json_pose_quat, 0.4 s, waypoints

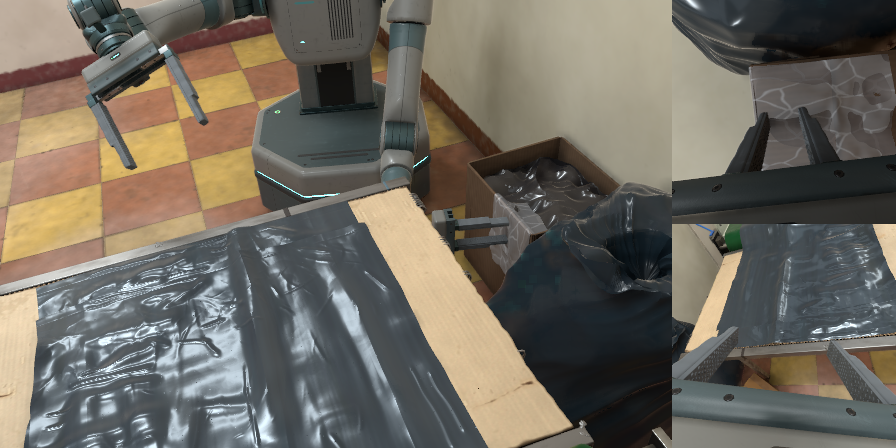R 913 -236 793, 66 42 -62, 23 -90 -37, 128. L 620 390 286, -4 100 -1, 4 -1 -100, 42. Camera 1804 90 1327, -77 -6 -64, 0 100 -10
{"right": {"position": [0.913, -0.236, 0.793], "rotation": [0.221, -0.898, -0.033, -0.378], "gripper": 0.128}, "left": {"position": [0.620, 0.390, 0.286], "rotation": [0.704, -0.709, -0.031, -0.001], "gripper": 0.042}}

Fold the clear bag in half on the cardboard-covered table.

{"right": {"position": [0.913, -0.237, 0.793]}, "left": {"position": [0.617, 0.401, 0.285], "rotation": [0.704, -0.710, -0.030, 0.000]}}
